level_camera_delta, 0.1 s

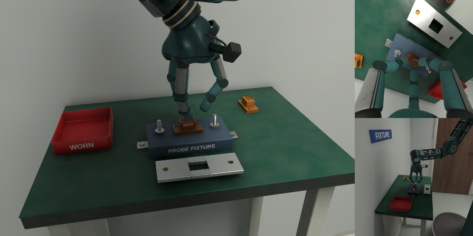R 18 243 484, 0 100 0, -99 0 -15, 26, tips 0 -23 151, 18 10 151, -18 10 151. Base. Camera 326, -2 48 88, 100 4 0

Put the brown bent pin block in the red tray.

R494501509500500500505t500498501i504502502m497501502 B500500500
